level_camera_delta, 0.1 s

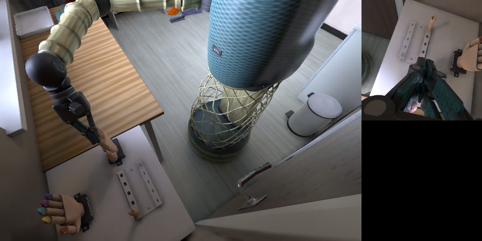R -303 511 249, 26 86 -44, -86 0 -51, 1. Base. Camera 759, -2 86 52, 100 2 0

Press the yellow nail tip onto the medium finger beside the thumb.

R499506500500500500499 B500500500
